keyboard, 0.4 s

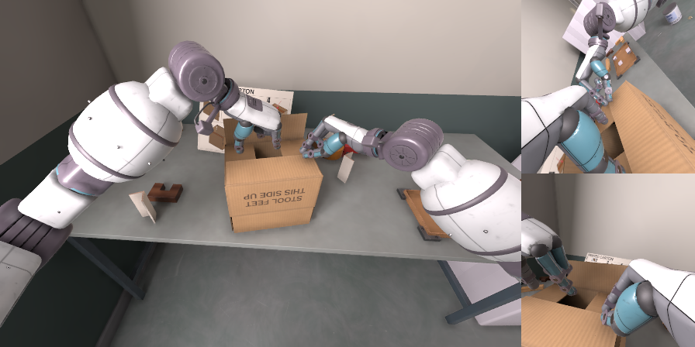R 134 367 491, -61 77 18, -15 -33 93, 0, tips 22 51 151, 26 67 156, 9 55 81. L -3 335 474, -3 94 34, -98 3 -17, 55, tips 22 -5 155, 22 -108 158, 8 -54 92. Base. Head -7 43. Camera 1415, 0 68 73, 100 0 0

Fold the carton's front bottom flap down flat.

R> thumb 2 18 -8 index 4 -19 -9 middle 0 1 -1 L> a2 s28 i15 q2 j1 z11 thumb -1 18 -2 index -1 -15 -3 middle 0 0 3
